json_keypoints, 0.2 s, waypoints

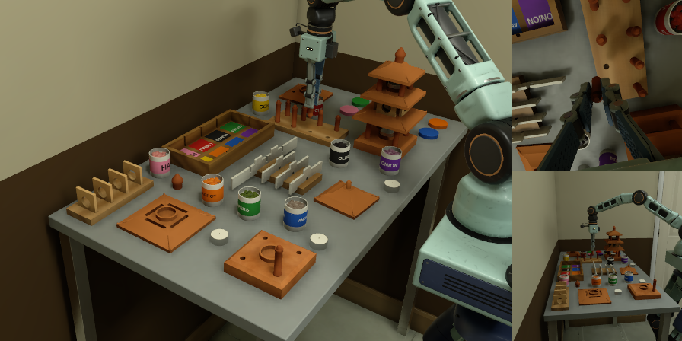R 583 -326 125, 1 1 -100, 5 -100 -1, 15. Base. Camera -94 974 748, 47 -72 -51, -82 -56 4
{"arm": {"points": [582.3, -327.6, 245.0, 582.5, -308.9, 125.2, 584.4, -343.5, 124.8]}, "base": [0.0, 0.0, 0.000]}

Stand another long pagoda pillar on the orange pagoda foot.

{"arm": {"points": [569.8, -282.5, 270.0, 569.1, -266.1, 150.2, 570.7, -296.1, 149.9]}, "base": [-0.1, -0.2, 0.000]}
